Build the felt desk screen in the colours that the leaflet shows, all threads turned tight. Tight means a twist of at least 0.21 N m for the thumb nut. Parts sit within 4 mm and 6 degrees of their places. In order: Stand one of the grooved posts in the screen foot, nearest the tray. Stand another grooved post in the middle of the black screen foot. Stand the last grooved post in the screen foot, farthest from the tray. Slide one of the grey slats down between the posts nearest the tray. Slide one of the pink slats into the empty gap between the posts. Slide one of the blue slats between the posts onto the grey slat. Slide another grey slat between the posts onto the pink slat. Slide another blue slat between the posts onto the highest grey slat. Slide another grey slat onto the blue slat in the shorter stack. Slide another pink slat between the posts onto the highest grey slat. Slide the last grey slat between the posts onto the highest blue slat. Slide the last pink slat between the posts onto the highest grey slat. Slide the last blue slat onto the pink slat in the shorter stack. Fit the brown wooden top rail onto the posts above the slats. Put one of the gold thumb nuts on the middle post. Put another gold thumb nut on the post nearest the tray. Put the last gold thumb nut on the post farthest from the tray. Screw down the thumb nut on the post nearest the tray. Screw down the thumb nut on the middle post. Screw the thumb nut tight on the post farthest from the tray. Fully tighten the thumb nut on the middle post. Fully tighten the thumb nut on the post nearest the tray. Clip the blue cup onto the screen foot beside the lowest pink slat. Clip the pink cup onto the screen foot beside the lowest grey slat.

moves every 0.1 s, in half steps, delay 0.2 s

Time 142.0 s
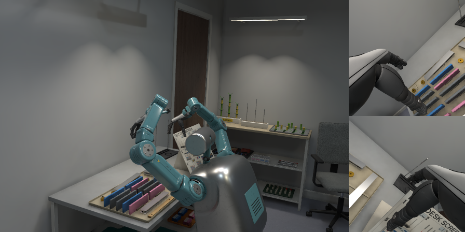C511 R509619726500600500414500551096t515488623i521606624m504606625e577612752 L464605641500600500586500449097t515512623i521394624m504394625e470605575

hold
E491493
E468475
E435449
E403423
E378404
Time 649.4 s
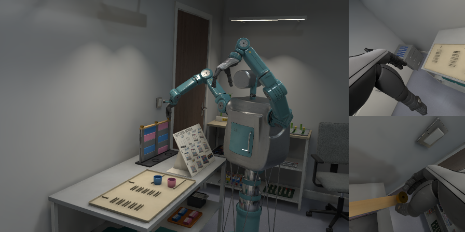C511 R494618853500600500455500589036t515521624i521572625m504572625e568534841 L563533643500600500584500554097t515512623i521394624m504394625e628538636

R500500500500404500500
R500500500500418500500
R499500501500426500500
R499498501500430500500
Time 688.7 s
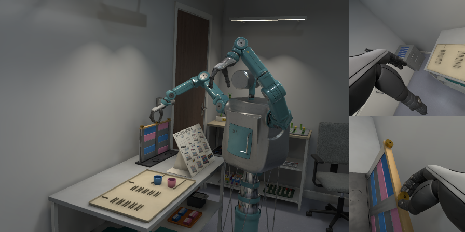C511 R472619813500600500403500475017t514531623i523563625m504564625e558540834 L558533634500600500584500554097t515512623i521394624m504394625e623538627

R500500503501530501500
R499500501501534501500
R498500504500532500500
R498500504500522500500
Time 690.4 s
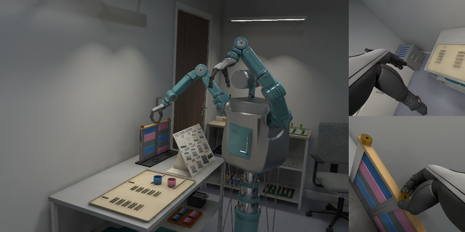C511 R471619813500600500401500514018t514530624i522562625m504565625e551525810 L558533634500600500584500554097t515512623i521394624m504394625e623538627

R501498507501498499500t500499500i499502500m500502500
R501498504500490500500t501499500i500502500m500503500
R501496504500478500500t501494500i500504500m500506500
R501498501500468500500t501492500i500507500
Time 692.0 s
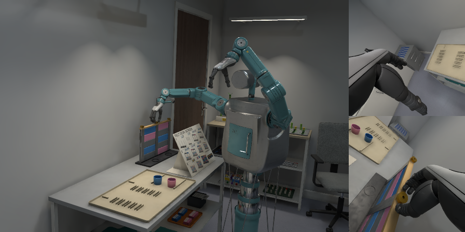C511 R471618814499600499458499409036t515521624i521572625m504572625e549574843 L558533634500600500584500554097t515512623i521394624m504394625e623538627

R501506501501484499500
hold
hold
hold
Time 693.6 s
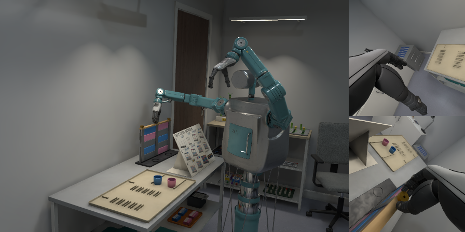C511 R471619814500600500474500403022t515528625i521565626m504564626e544580841 L558533634500600500584500554097t515512623i521394624m504394625e623538627

Rt503529488i499480492m501491496
Rt503527489
R500498500501510501500t503528489i499479492m500490497
R500498500501528501500
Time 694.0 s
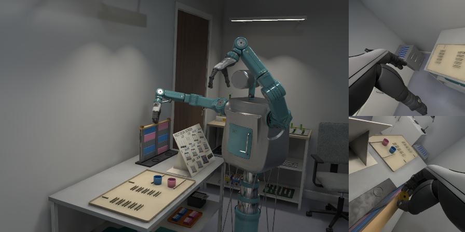C511 R471619814500600500473500404019t516530624i521564625m504564624e544580841 L558533634500600500584500554097t515512623i521394624m504394625e623538627

R500498500500542500500
R499498501500548500500
R497500503500538500500
R497500503499520501500i498482493m501489495
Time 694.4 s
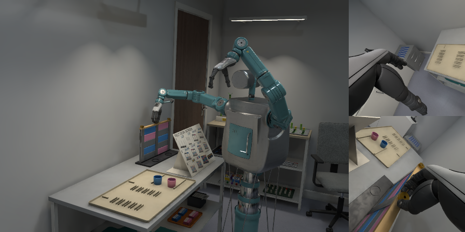C511 R472619814500600500447500415017t514531623i522562625m504565625e551571844 L558533634500600500584500554097t515512623i521394624m504394625e623538627

hold
hold
R496500504500518500500e511478501
R497500503501532499500t507528488m500488495
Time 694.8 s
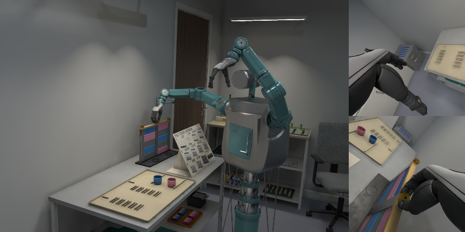C511 R472619814500600500442500418017t513531623i520562624m505565625e553569845 L558533634500600500584500554097t515512623i521394624m504394625e623538627

R500500503501526499500
hold
hold
Rt509527489i500484494m500486495
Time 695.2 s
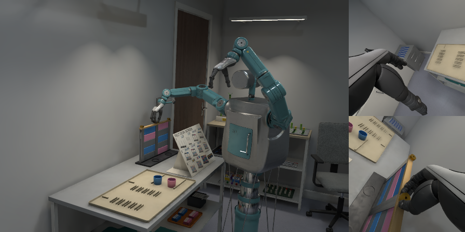C511 R472619813500600500432500427017t512531623i520561624m504566625e556564845 L558533634500600500584500554097t515512623i521394624m504394625e623538627

hold
Rt507521493i499488496m500489496
Rt502507498i499496499m500496499
Rt499500500i499501500m500501500
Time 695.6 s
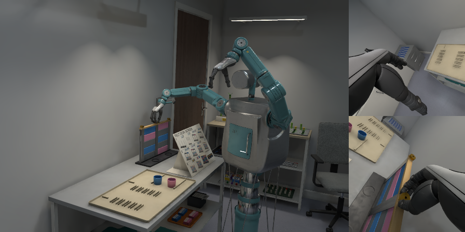C511 R472619813500600500432500427017t513531623i522561625m504566625e556564845 L558533634500600500584500554097t515512623i521394624m504394625e623538627

Rt499499500i499501500
Rt500499500i499502500m500502500
Rt500498499i499502499m500502499
Rt500494500i499505500m500506500
Rt502489500i499511500m500509500
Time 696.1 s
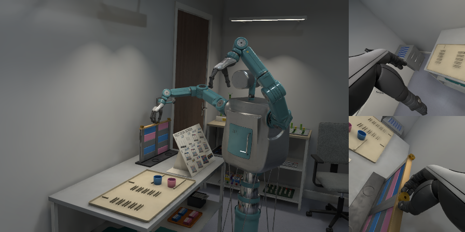C511 R472619814500600500431500427023t512528624i521565625m504568625e556564845 L558533634500600500584500554097t515512623i521394624m504394625e623538627

Rt502491501i499512500m500506500
Rt502494501i500509500
Ri501502500
Rt501500500
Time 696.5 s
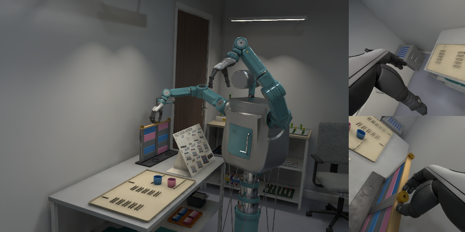C511 R472619814500600500431500428043t514519624i520577625m504576625e556564845 L558533634500600500584500554097t515512623i521394624m504394625e623538627

R500498500i501498500
R500486500
R499472499i500499500
R494454487500498500500
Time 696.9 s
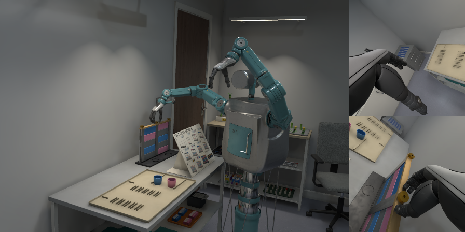C511 R472618814500600500431500427042t515519624i521576625m504576625e556564845 L558533634500600500584500554097t515512623i521394624m504394625e623538627

R488444473500496500500
R483454461500494500500
R479470457500494500500
R478478455500494500500
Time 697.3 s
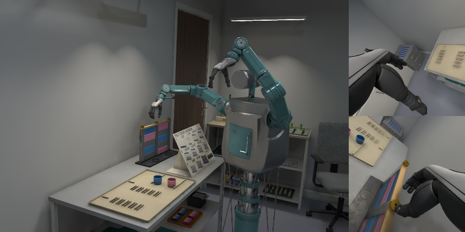C511 R469608809500600500433500426042t515519624i521575625m504576625e552564844 L558533634500600500584500554097t515512623i521394624m504394625e623538627

R478480455500494500500e466516480
R478490455499492501500e470490476
R475500452499490501500
R474506451499490501500
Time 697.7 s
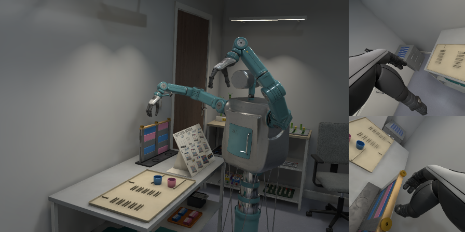C511 R465604800500600500437501423042t515519624i521575625m504576625e545567839 L558533634500600500584500554097t515512623i521394624m504394625e623538627

R471508448500490500500
R462512437500484500500
R452518427500480500500
R449522430500478500500
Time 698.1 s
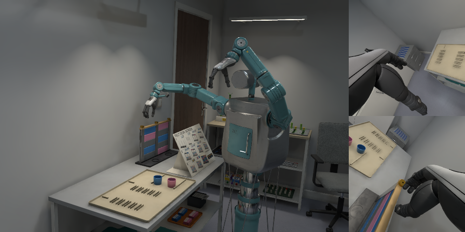C511 R458605788500600500444500417042t515519624i521575625m504576625e537559829 L558533634500600500584500554097t515512623i521394624m504394625e623538627

R453524443499480501500
R469528466499486501500
R487530485e484526485
R497520497
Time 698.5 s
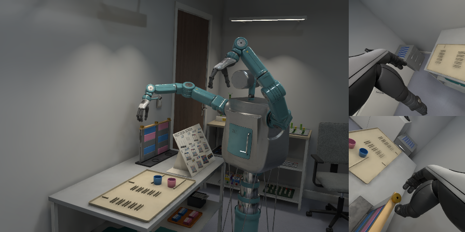C511 R449610776500600500456500410042t515519624i521575625m504576625e526560814 L558533634500600500584500554097t515512623i521394624m504394625e623538627

hold
hold
R500500500
R499502501500498500500t500501500i500499500m500498500
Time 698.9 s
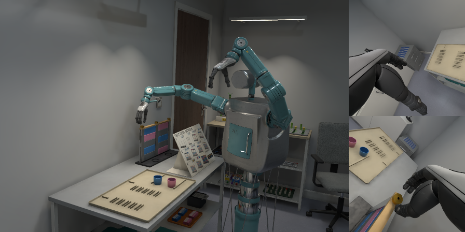C511 R449613775500600500457500410042t515519624i521575625m504576625e525562814 L558533634500600500584500554097t515512623i521394624m504394625e623538627

R500506500500492500500t501503500m500499500
R500512500500486500500t501512498i500493499m500496499
R500520500501478501500t501500500i500500501m500500501
R501526499501470501500t501510498i500493499m500496499
